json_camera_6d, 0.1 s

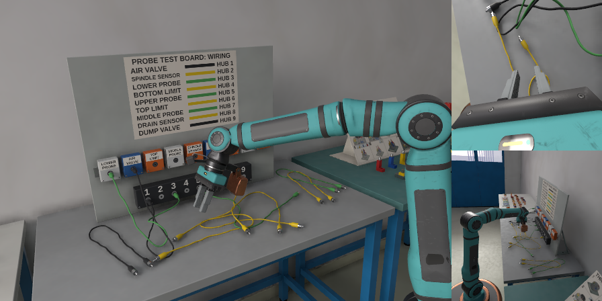R -82 180 1080, -34 94 5, -53 -23 82, 31. Base. Camera 582, -5 -95 -30
{"arm": {"position": [-0.082, 0.180, 1.080], "rotation": [-0.778, -0.254, -0.575, -0.528, -0.233, 0.817], "gripper": 0.031}, "base": [0.000, 0.000, 0.000]}

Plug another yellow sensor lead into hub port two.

{"arm": {"position": [-0.085, 0.180, 1.078], "rotation": [-0.770, -0.249, -0.588, -0.543, -0.228, 0.808], "gripper": 0.031}, "base": [0.000, 0.000, 0.000]}
